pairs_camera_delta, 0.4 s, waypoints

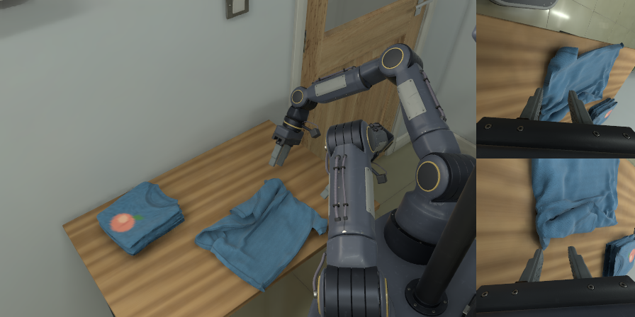R 126 12 1449, -37 89 26, -57 0 -82, 40. L 274 107 1347, -55 74 39, -57 1 -82, 40. Base. Camera 1105, -2 -72 -69

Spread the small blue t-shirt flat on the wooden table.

R: position x=+28 y=-10 z=-28 rotation rx=+7.4 ry=+4.7 rz=-5.0 | L: position x=-124 y=+40 z=-86 rotation rx=+10.1 ry=+8.5 rz=-10.9 | base forward=+0 left=+0 turn_left=+0.0
